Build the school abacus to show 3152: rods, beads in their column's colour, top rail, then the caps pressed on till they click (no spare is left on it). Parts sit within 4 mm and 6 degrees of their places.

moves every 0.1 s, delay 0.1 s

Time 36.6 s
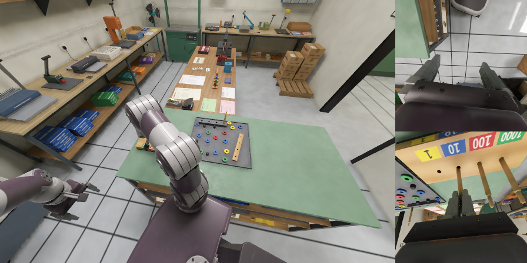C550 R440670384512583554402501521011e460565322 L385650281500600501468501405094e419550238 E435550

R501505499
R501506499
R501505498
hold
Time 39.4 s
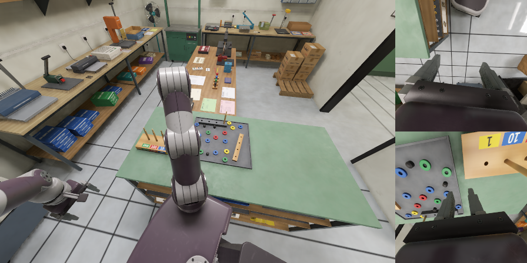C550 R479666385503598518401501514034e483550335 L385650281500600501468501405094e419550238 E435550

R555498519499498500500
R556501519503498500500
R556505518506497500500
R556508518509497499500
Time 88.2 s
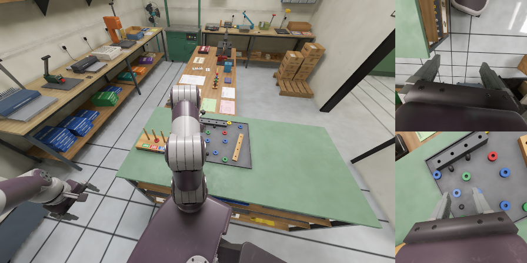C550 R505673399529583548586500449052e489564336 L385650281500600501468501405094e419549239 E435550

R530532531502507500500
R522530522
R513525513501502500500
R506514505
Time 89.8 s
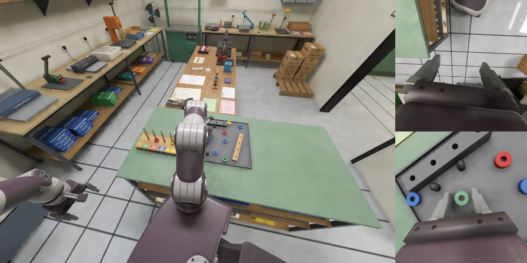C550 R519698413534582546581500441048e496590351 L385650281500600501468501405094e418549238 E435550

R500499499500500501460
R500499499500500501460
R500499498500500500465
hold
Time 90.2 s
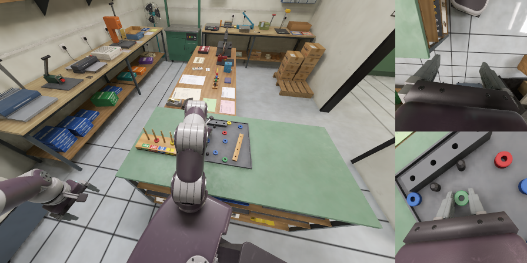C550 R518698413533582546581500441035e496590351 L385650281500600501468501405094e418549238 E435550

hold
hold
R500488499
R498477498
R488465497500499500500
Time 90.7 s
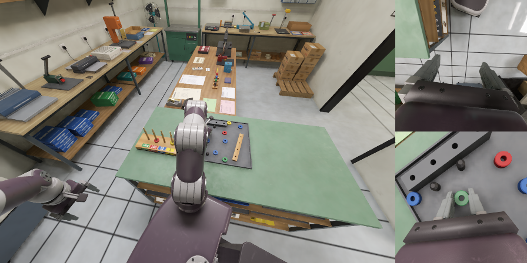C550 R518697413534582546581500441035e496589350 L385650281500600501468501405094e418549238 E435550

R477459494500498500500
R465460492499496500500
R457466490499495501500
R452469490499495501500
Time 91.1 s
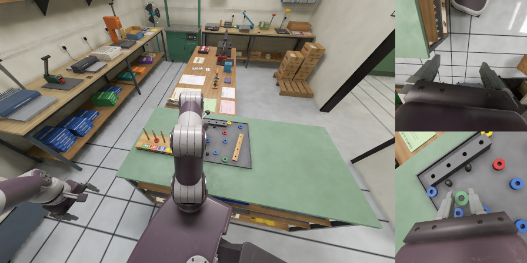C550 R509681411532582547583500444035e491575346 L385650281500600501468501405094e418549239 E435550

R451470490499495501500
R451471490499494500500
R451472490499494500500
R450473489499494501500
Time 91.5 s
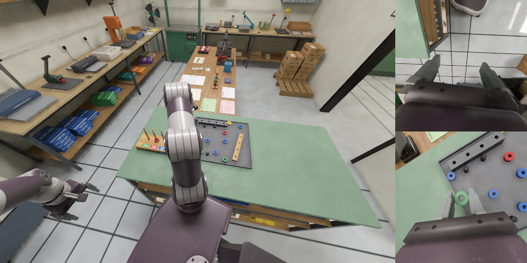C550 R489669407528583549587500450035e480563340 L385650281500600501468501405094e419549238 E435550

R449475489500494501500
R448478489500494500500
R446481489500494500500
R445484488499493501500
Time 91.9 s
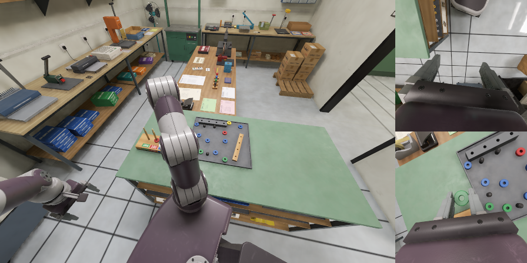C550 R468659403524583551591500457035e471556333 L385650281500600501468501405094e419549239 E435550

R445486488499493501500
R444490488500493500500
R443492488500493500500
R443494488500493501500
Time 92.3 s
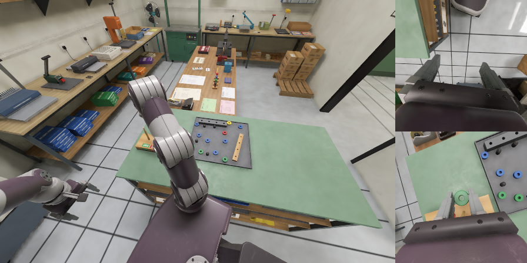C550 R446654399520583552594499466035e461555329 L385650281500600501468501405094e419549239 E435550

R444496489501494501500
R445498489501494501500
R448500489501494500500
R462506491500495500500
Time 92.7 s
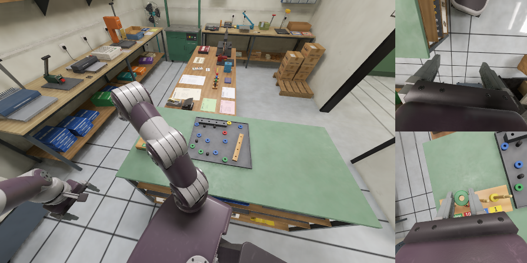C550 R422652395515583554597499474035e451558326 L385650281500600501468501405094e419549239 E435550

R478511494500497501500
R492508497
hold
R501499499
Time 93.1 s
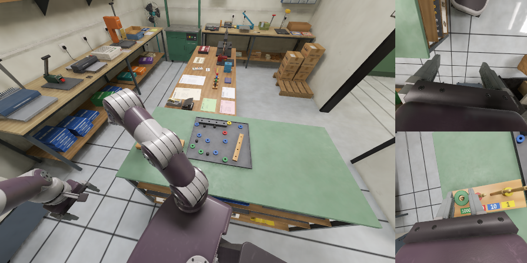C550 R411656392512583555598499479035e445563325 L385650281500600501468501405094e419549238 E435550

hold
R500500499
R500503499
R500506498501499500500
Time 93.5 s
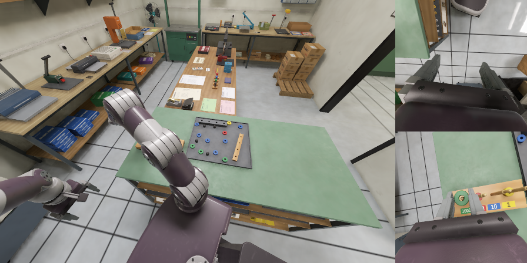C550 R411656393512583555598500479035e445563326 L385650281500600501468501405094e419549239 E435550

R500510498
R500515499
R500521499
R500526499
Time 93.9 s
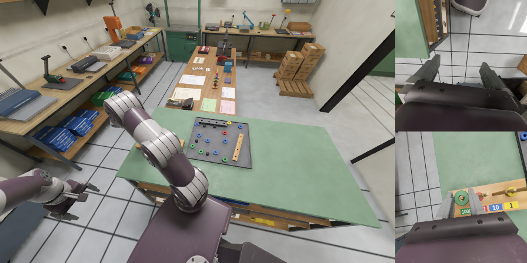C550 R411661393512582556598500480035e443566327 L385650281500600501468501405094e419549239 E435550

R500532499
R501537498
R500540498
R500539498
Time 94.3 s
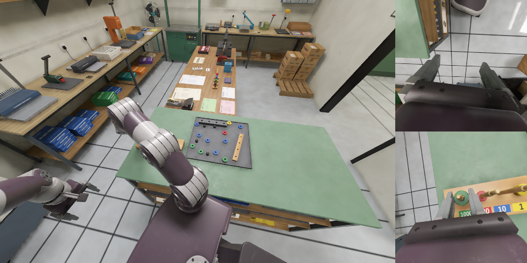C550 R411675392512582556598499479035e440575330 L385650281500600501468501405094e419549239 E435550

R500532499
R501523498
R501511498
hold
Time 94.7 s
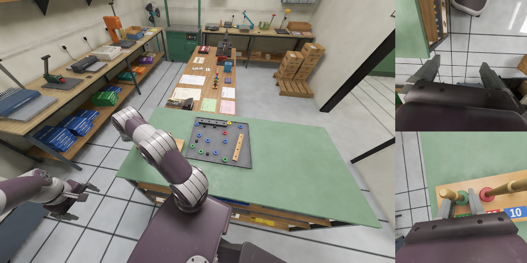C550 R411689392512582556598499480035e437585332 L385650281500600501468501405094e419549238 E435550

R500498499
hold
hold
hold
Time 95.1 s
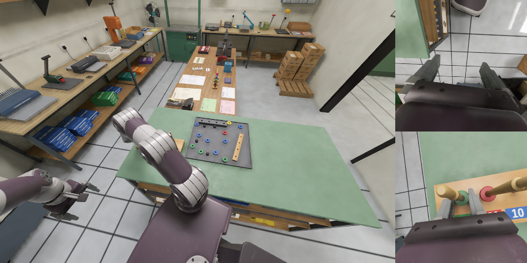C550 R411690392512582556598500480035e436586333 L385650281500600501468501405094e419549239 E435550

hold
R501499499500500500510
R501499499500500500508
hold
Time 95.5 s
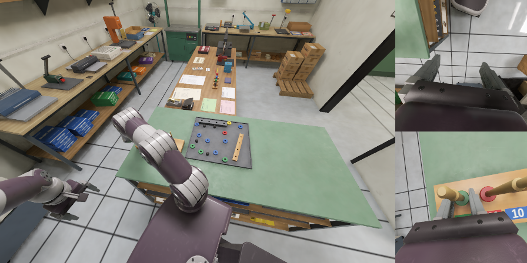C550 R411690392512582556598500480045e436586333 L385650281500600501468501405094e419549239 E435550

hold
R500494495
R498486489
R499476482500501500500
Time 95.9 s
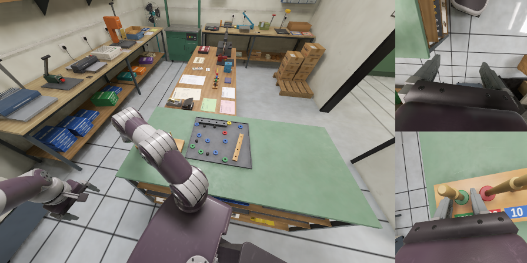C550 R411689391512582556598500480043e436586332 L385650281500600501468501405094e419549238 E435550

R504466474499502500500
R513461471498504501503
R525460472498507501500
R535462475497509501500
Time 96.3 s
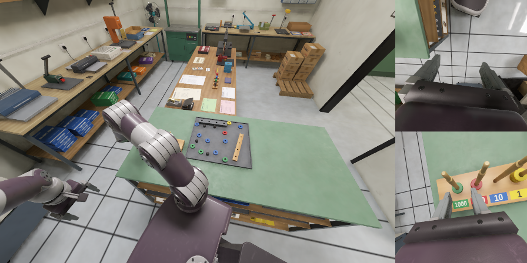C550 R414675381513583554597501476046e439573325 L385650281500600501468501405094e419549239 E435550

R540463476497510501500
R543465477497511501504
R545468477497513501500
R548475479496515500500e527472489 Le500500501
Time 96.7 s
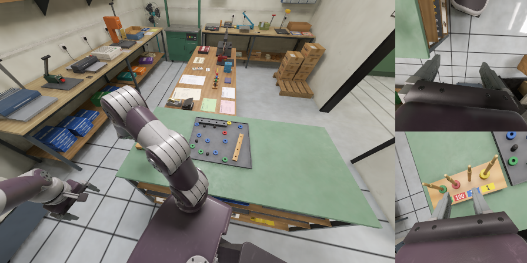C550 R430660372518585549593502463050e451556318 L385650281500600501468501405094e419549239 E435550

R552483482496517500500
R554492486497519500500
R553502490497520500500
R550512495498520499503
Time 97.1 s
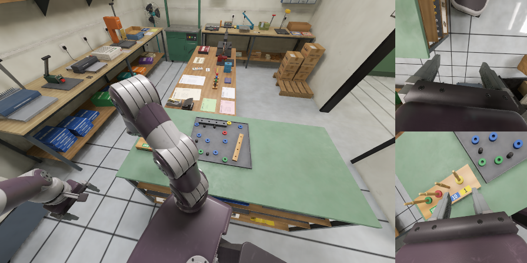C550 R451654366527587540581502441050e462547314 L385650281500600501468501405094e419549239 E435550

R547519499498520499500
R545524500499520498500
R544526502500520498500
R544527502500520497500
